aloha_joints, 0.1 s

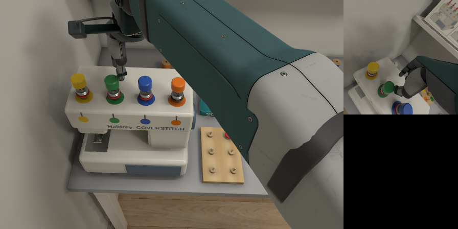R joints 15 23 73 55 18, 660 -135 289, -5 20 -98, 86 -49 -14, 16, tips 11 28 123, 15 75 125, 6 44 74. Torso joints 470. Base. Camera 317 71 687, 39 -43 -82, -71 -71 4
[0.260, 0.393, 1.271, 0.954, 0.314, 0.17, 0.011, 0.028, 0.123, 0.015, 0.075, 0.125, 0.006, 0.044, 0.074, 0.470, 0.000, 0.000, 0.000]

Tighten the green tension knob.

[0.228, 0.365, 1.310, 0.944, 0.319, 0.25, 0.012, 0.019, 0.124, 0.015, 0.074, 0.125, 0.006, 0.044, 0.074, 0.470, 0.000, 0.000, -0.001]
